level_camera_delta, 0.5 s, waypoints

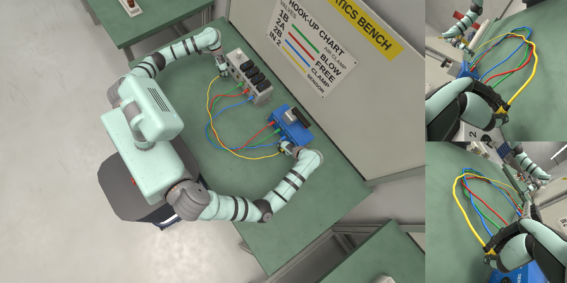R 376 1102 339, 7 99 11, -60 -5 80, 9, tips 12 28 104, 20 48 105, 5 49 105. L 96 1101 754, 13 99 2, -52 5 85, 10, tips 12 -27 104, 20 -50 105, 6 -50 105. Base. Camera 1183, 4 95 32, 100 -4 0

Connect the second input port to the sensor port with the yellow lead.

R514510509500501500491t502518494i497491497m500492497 L516511510500496499490t502484494i499507497m499508496 B500500500
